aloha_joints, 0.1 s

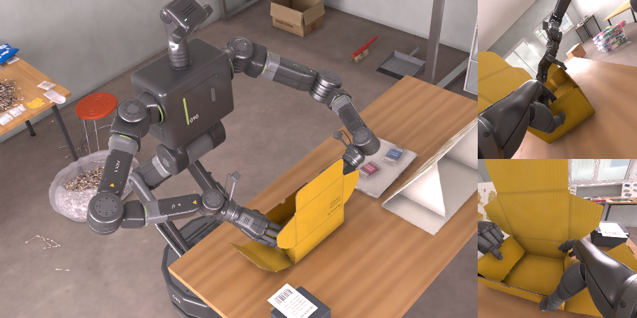R joints 73 55 -98 120 8 -36 123, 471 -88 79, 15 66 -74, 99 -9 13, 96, tips 16 -18 120, 21 109 122, 7 111 122, -15 109 120, -28 103 103. L joints 60 38 -62 74 123 -70 -82, 490 107 65, -5 -41 -91, 13 90 -41, 7, tips 16 -33 123, 16 -64 125, 6 -46 66, -10 -42 60, -22 -40 54. Torso joints 266. Base. Camera 1311 -855 1381, -59 46 -66, 69 71 -11
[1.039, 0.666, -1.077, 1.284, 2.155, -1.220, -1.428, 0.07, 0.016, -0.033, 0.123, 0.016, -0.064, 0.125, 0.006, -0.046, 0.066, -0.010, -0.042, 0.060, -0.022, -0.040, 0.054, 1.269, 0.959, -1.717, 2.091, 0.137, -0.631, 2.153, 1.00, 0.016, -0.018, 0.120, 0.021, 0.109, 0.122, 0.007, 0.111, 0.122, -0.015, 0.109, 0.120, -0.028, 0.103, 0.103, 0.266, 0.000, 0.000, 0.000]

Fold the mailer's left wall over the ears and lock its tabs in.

[0.959, 0.637, -1.000, 1.166, 2.294, -1.291, -1.577, 0.00, 0.017, -0.053, 0.116, 0.019, -0.042, 0.116, 0.006, -0.044, 0.067, -0.010, -0.042, 0.060, -0.021, -0.040, 0.055, 1.275, 0.957, -1.722, 2.086, 0.153, -0.625, 2.148, 1.00, 0.015, -0.017, 0.120, 0.021, 0.109, 0.122, 0.004, 0.110, 0.123, -0.013, 0.105, 0.121, -0.028, 0.105, 0.102, 0.265, 0.000, 0.000, 0.000]
